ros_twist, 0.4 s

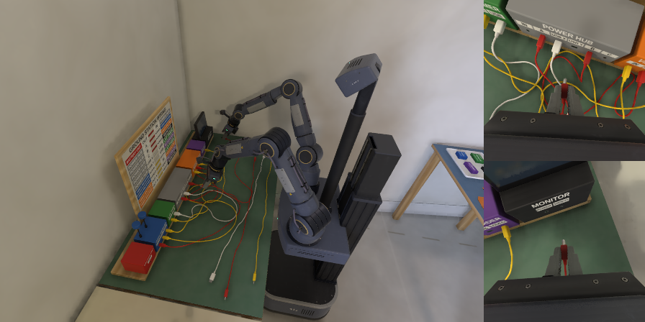R 552 -409 76, 41 -10 -91, -24 -97 0, 11. L 552 11 76, 41 10 -91, 25 -97 0, 11. Base. Camera 252 860 988, 11 -76 -65, -98 -18 4

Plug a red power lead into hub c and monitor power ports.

right_twist: {linear: {x: 0.099, y: 0.018, z: -0.028}, angular: {x: -0.01, y: -0.01, z: 0.51}}
right_gripper: {position: 0.000}
left_twist: {linear: {x: 0.100, y: -0.128, z: -0.026}, angular: {x: 0.01, y: 0.00, z: -0.53}}
left_gripper: {position: 0.000}
cmd_vel: {linear: {x: 0.000, y: 0.000}, angular: {z: 0.000}}
